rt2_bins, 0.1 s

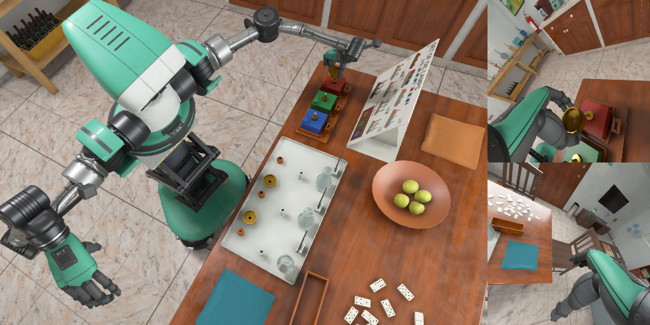R 398 -417 435, 0 0 -100, 94 -34 0, 96, tips 15 -12 123, 21 106 124, 4 106 125, -13 107 122, -28 104 102. L 413 636 153, 0 0 -100, 84 -54 0, 47, tips 15 -12 124, 24 -74 126, 6 -74 125, -10 -43 56, -22 -41 51. Base. Camera 755 -260 1092, -36 31 -88, 78 62 -10

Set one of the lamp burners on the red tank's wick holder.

0 128 128 128 128 128 128 0 128 128 128 128 128 128 128 128 128 128 128 128 128 128 128 128 131 123 128 129 132 168 128 128 128 128 128 128 128 128 128 128 128 128 128 128 128 128 128 128
